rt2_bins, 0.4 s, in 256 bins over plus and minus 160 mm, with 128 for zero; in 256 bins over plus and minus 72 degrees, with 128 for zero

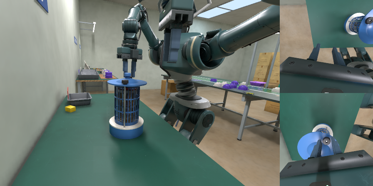R 375 89 252, 1 0 -100, -95 -31 -1, 31. L 351 383 333, 0 0 -100, -26 -97 0, 40. Base. Camera 554 698 320, -35 -91 -24, -94 35 4

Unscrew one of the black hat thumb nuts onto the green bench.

0 128 129 128 128 128 129 255 128 128 128 128 128 128 161 128 128 128
